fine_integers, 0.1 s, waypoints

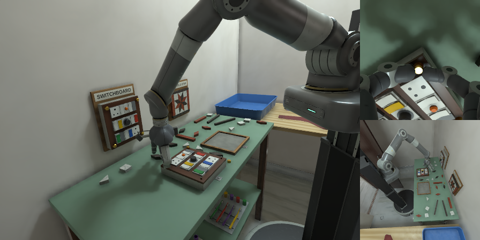R 625 -75 869, 1 0 -100, 27 -96 0, 9, tips 0 -19 156, 30 113 166, 0 13 156, -30 113 165. Base. Camera 532 603 1291, 2 -94 -33, -100 0 -8
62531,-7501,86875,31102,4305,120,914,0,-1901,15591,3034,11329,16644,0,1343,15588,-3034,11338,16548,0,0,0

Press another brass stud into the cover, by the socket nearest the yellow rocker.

62532,-7301,86275,31097,4312,1,571,0,-1850,15591,3034,11587,16439,0,1193,15638,-3034,11448,16538,7,0,3
